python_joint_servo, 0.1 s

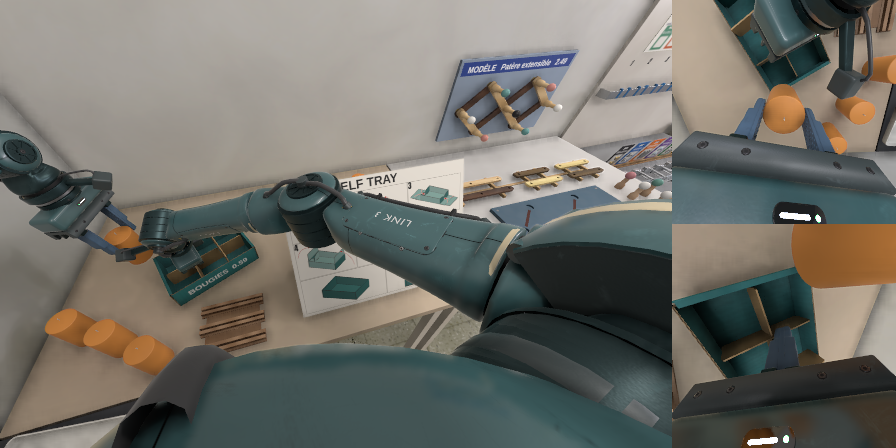R joints 75 -16 -105 39 -116 53 -35, 599 125 909, 47 11 -88, 85 21 48, 0. L joints 91 29 -102 55 107 -77 85, 606 213 1022, 0 -17 -99, -87 49 -9, 51. Torso joints 492. Base. Head -28 47. Camera 99 -37 1420, 61 -32 -73, -46 -89 0
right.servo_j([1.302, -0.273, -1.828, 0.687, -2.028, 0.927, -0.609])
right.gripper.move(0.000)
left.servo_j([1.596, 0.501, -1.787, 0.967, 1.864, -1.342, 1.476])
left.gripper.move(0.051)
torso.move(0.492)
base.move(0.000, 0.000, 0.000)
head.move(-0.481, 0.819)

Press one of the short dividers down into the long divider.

right.servo_j([1.336, -0.246, -1.817, 0.747, -2.016, 0.960, -0.594])
left.servo_j([1.600, 0.503, -1.787, 0.972, 1.864, -1.343, 1.479])
left.gripper.move(0.042)
